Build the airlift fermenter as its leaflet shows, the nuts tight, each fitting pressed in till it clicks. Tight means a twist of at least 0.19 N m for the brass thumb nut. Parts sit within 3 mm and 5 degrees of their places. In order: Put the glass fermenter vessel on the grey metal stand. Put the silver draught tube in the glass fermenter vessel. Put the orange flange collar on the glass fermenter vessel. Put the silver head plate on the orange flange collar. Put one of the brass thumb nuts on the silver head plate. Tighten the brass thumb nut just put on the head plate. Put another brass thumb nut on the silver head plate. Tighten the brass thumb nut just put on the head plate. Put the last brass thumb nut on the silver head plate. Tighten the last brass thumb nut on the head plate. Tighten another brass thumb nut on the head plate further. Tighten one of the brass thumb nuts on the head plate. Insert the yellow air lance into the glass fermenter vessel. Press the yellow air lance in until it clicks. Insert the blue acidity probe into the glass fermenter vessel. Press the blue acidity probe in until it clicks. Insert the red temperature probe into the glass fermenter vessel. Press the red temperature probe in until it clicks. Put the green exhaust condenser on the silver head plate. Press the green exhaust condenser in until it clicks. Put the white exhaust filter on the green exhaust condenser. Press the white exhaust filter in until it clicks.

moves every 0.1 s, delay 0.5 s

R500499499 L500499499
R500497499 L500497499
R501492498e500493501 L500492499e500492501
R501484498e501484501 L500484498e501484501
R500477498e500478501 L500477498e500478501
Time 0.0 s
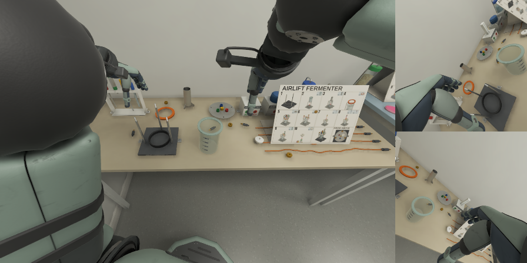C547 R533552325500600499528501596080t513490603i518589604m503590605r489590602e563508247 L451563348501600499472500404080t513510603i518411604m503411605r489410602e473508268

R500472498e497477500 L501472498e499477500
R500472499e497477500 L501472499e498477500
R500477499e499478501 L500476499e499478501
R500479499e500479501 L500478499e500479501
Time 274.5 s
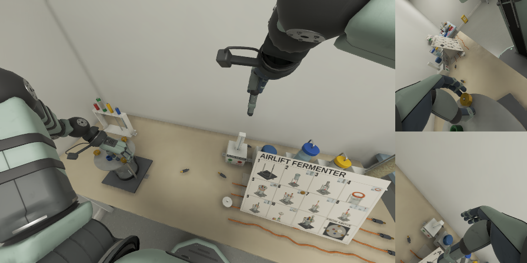C547 R533552325500600499528501596080t513490603i518589604m503590605r489590602e563508247 L420630331500600500400500505034t512484604i520437605m505437605r492466555e417532299

Lt502479493i498509497m500509496r500500498
Lt505462480i497519492m499517490
Lt508455470i497525489m499523487r500500497
hold
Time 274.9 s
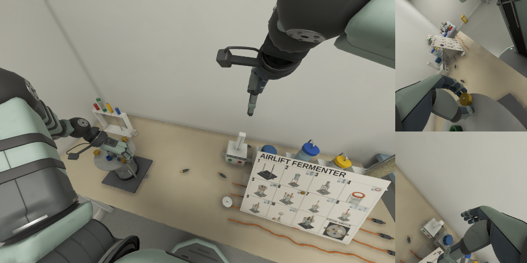C547 R533552325500600499528501596080t513490603i518589604m503590605r489590602e563508247 L421631331500600499400500505023t512479604i520443605m505443605r492466555e417532300

Lt509456469i497527487m500523487r500500498
Lr500500498
Lr500500498
hold
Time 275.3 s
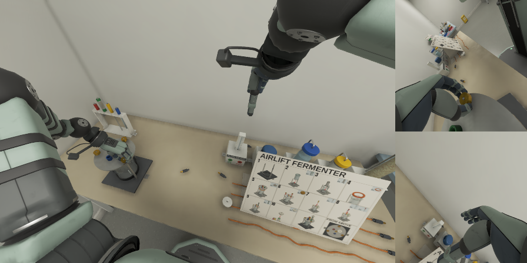C547 R533552325500600499528501596080t513490603i518589604m503590605r489590602e563508247 L420631331500600499400500505016t511474603i519445605m504446604r492466554e417532300

Lt510456469i496526488m499522488r500500498
L501498498501505500500
L501499498500511500500
L501499498500514500500r500499498
L501499498500514500500
L501499497500512500500
L501499497500510500500i496528486r500499499
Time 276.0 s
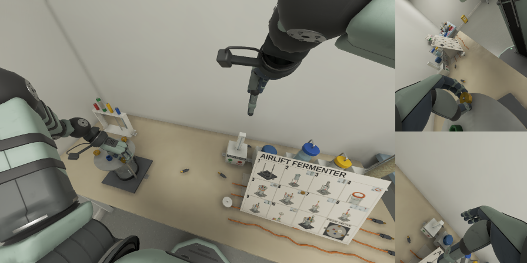C547 R533552325500600499528501596080t513490603i518589604m503590605r489590602e564508247 L421631331500600499400500505015t511474603i520446605m505447604r492466550e417532299

L501499496500509500500
L500499496500510500500
L500499496500510500500t504456468m500518489r500499500
L500499496500509500500
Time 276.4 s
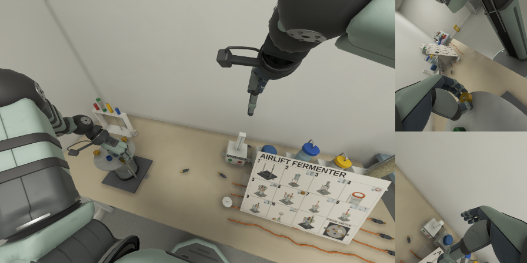C547 R533552325500600499528501596080t513490603i518589604m503590605r489590602e563508247 L420631331500600500403500524014t515474604i520445605m504449604r492465547e418534302

L500499498500499500500
hold
Lt501456469m499518490
hold
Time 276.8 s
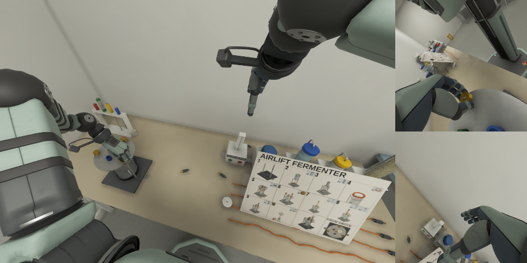C547 R533552325500600499528501596080t513490603i518589604m503590605r489590602e563508246 L421631331501600500406500535014t517474604i520445605m504450603r492464547e419535303

hold
L501499497500505500500t501457470
L501499498500509500500
L500499498500508500500t500457471i496527487m500517491
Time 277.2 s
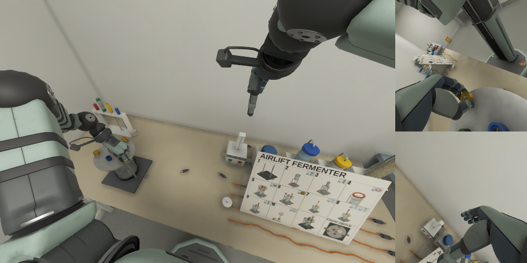C547 R533552324500600499528501596080t513490603i518589604m503590605r489590602e563507246 L421631332501600500407501537014t518474603i520445605m505450604r492464547e419536303

hold
Lt499458472m500516491
hold
hold
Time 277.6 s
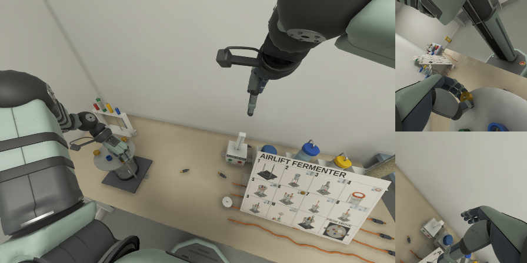C547 R533552325500600499528501596080t513490603i518589604m503590605r489590602e563508247 L421631332501600500408501539014t517474603i520445605m504450604r492464547e419536304

L501499498500504501500t498458473
L501499498500508501500
hold
Lt498459474i497526488m499515492
hold
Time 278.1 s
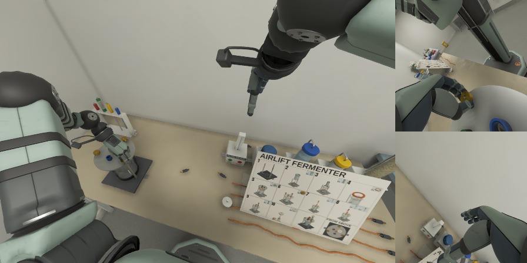C547 R533552325500600499528501596080t513490603i518589604m503590605r489590602e563508247 L421631332501600500411501545014t517474603i519444605m505450604r492464547e420537305

hold
Lt501458472i498529486m503517490
Lt502457470i498530485m504517489
L501499499500502500500
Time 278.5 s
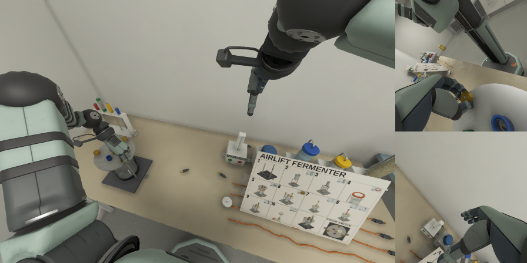C547 R533552325500600499528501596080t513490603i518589604m503590605r489590602e563508247 L421631332500600500414500551014t515474604i520444605m505450604r492464547e421537306

L500499498500507500500i497529486m501517490
L500499499501511500500t505459473i496527487
L498499499500508501500t518465477i495527488m500521488
Lt511490496i496521491m500520489
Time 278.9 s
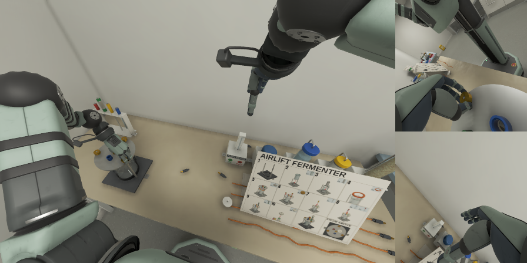C547 R533551325500600499528501596080t513490603i518589604m503590605r489590602e564508247 L421631332501600500414501551013t513474603i518444605m501451604r492464547e422537306

Lt507499503i497518493m500517492
Lt501525514i499498501m500499502r500502506
Lt501525514
Lt502525513r500501505
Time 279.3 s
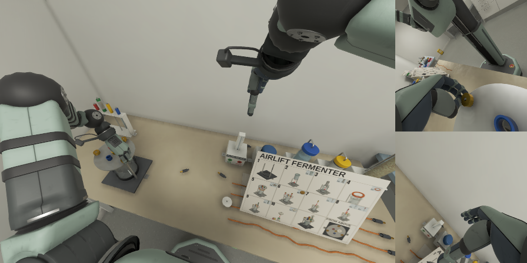C547 R533552325500600499528501596080t513490603i518589604m503590605r489590602e563508247 L421631331501600499418502558000t505448590i520450604m504451604r492464547e422538307

L497501502501500501500t502529513r500501504
Lt503533512i501504499
Lt503537511i500503499
Lt503541511r500500501
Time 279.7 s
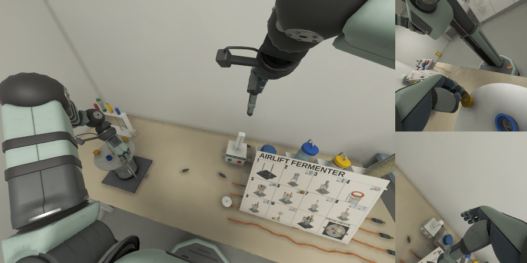C547 R533552325500600499528501596080t513490603i518589604m503590605r489590602e562508248 L421631332501600499420501560000t510446592i517448606m504450606r492464548e422538308

Lt502544510i499501500
L497501500500500500500t502548509
L496502501t503550507
Lt502548505
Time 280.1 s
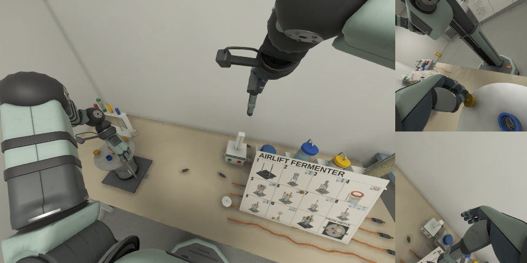C547 R533552325500600499528501596080t513490603i518589604m503590605r489590602e562508248 L421630332501600500420501561000t513451596i521449606m505448607r492466555e422538308

hold
Lt501545504
L497502501500500500500
Lt500545504
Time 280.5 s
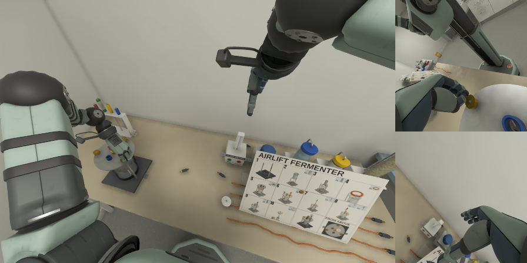C547 R533552325500600499528501596080t513490603i518589604m503590605r489590602e561508249 L422629332502600500421501561000t514456599i520449606m505450606r492466555e422537308

hold
Lt498534500
Lt497533500
Lt496532500
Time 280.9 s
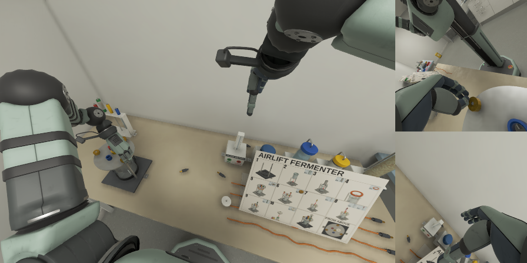C547 R533552325500600499528501596080t513490603i518589604m503590605r489590602e561508249 L423628332502600500421502561000t516462601i520450606m505450606r492466555e422537308

Lt496534500i500497500m500497500
Lt495538498i500494500m500493500
L493506503t495542497i500491500m500490500
Lt495544495i500489500m500489500
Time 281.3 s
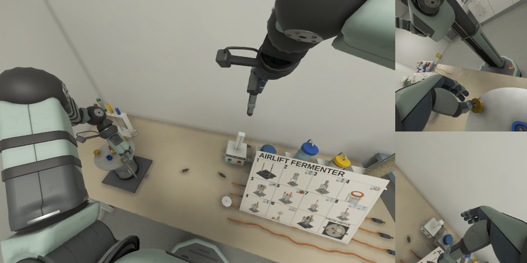C547 R533552325500600499528501596080t513490603i518589604m503590605r489590602e562508249 L424627331502600500421502561010t516473604i520450606m505450606r492466555e424536308

Lt496546494i500489500m500489500
Li500492500
Lt496543494
Lt496540495
Lt496538496
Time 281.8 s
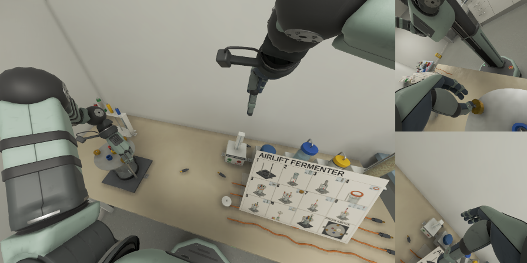C547 R533552325500600499528501596080t513490603i518589604m503590605r489590602e562508249 L424627331502600499421502561017t515474605i520444606m505444606r492466555e424536308

Lt496537496
Lt499517497
Lt501487502
Lt501480503
